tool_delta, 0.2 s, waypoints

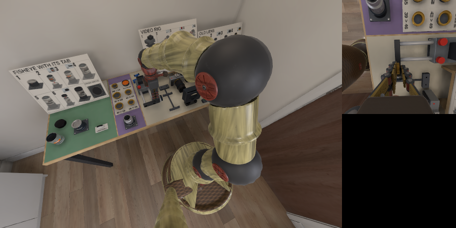R -106 601 471, -1 100 4, -38 -4 92, 13. Base. Camera 713, 0 87 49, 100 0 0

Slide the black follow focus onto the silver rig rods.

R500527501500500500487 B500500500
